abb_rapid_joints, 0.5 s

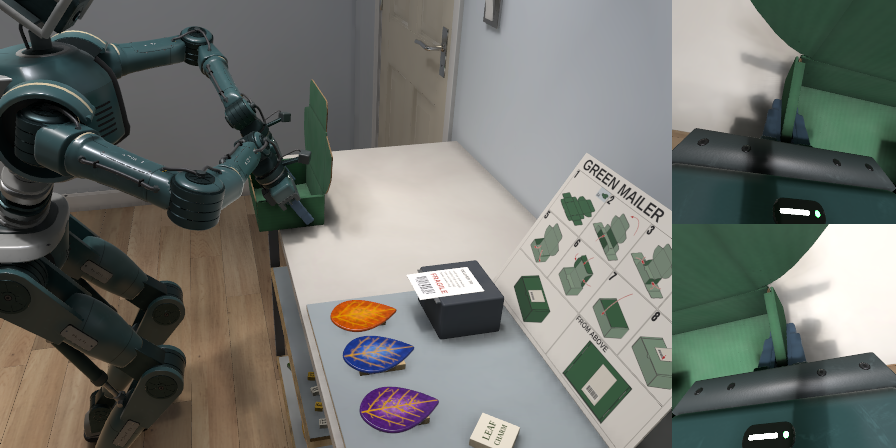R joints 74 37 -89 106 44 -75 76, 530 -122 806, 54 0 -84, 0 -100 0, 9. L joints 93 30 -112 106 52 -65 90, 524 98 806, 53 0 -85, 0 -100 0, 9. Torso joints 307. Base. Camera 328 -1344 1479, 19 85 -49, 98 -22 0
T_ROB_R: MoveAbsJ [73.9,36.6,-89.2,106.4,43.6,-75.2,75.8], vmax, fine, tool0;
T_ROB_R: g_MoveTo 9.4;
T_ROB_L: MoveAbsJ [92.7,29.6,-112.1,105.7,52.0,-65.3,89.9], vmax, fine, tool0;
T_ROB_L: g_MoveTo 9.0;
Set_torso [306.9];
Set_base [0.0,0.0,0.0];

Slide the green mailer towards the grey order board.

T_ROB_R: MoveAbsJ [75.9,33.9,-89.5,103.9,45.4,-75.7,75.6], vmax, fine, tool0;
T_ROB_R: g_MoveTo 7.4;
T_ROB_L: MoveAbsJ [93.8,32.0,-111.6,105.5,52.5,-63.8,86.9], vmax, fine, tool0;
T_ROB_L: g_MoveTo 0.0;
Set_base [0.0,0.1,0.0];
